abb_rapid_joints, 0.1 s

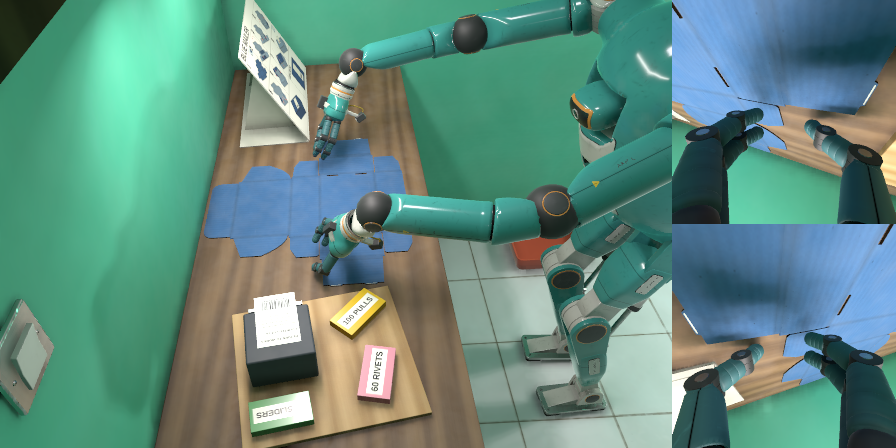R joints 84 34 -51 33 85 -55 -87, 756 -183 29, 43 35 -83, -16 94 31, 45, tips 0 -31 145, 12 30 146, -12 30 146. L joints 78 36 -40 41 77 -55 -88, 756 202 34, 49 -37 -79, 19 93 -32, 45, tips 0 32 146, 12 -31 147, -12 -31 147. Torso joints 452. Base. Camera 694 1060 907, 2 -73 -68, -100 3 -6
T_ROB_R: MoveAbsJ [84.1,33.8,-51.0,33.2,85.1,-55.4,-87.3], vmax, fine, tool0;
T_ROB_R: g_MoveTo 44.6;
T_ROB_R: Set_thumb [0.0,-31.3,145.0];
T_ROB_R: Set_index [11.5,30.4,146.3];
T_ROB_R: Set_middle [-11.5,30.4,146.3];
T_ROB_L: MoveAbsJ [77.8,36.4,-40.0,41.4,76.7,-55.0,-87.6], vmax, fine, tool0;
T_ROB_L: g_MoveTo 45.1;
T_ROB_L: Set_thumb [0.0,31.7,145.9];
T_ROB_L: Set_index [11.5,-30.6,146.8];
T_ROB_L: Set_middle [-11.5,-30.6,146.8];
Set_torso [451.7];
Set_base [0.0,0.0,0.0];

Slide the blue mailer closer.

T_ROB_R: MoveAbsJ [82.8,33.9,-50.9,34.2,84.6,-54.1,-87.2], vmax, fine, tool0;
T_ROB_R: g_MoveTo 44.7;
T_ROB_R: Set_thumb [0.0,-31.6,145.0];
T_ROB_R: Set_index [11.5,30.0,146.4];
T_ROB_R: Set_middle [-11.5,30.0,146.4];
T_ROB_L: MoveAbsJ [76.7,36.3,-40.2,42.3,75.9,-54.1,-87.1], vmax, fine, tool0;
T_ROB_L: g_MoveTo 45.7;
T_ROB_L: Set_thumb [0.0,32.0,145.9];
T_ROB_L: Set_index [11.5,-30.9,146.8];
T_ROB_L: Set_middle [-11.5,-30.9,146.8];
Set_base [-0.2,0.0,0.0];
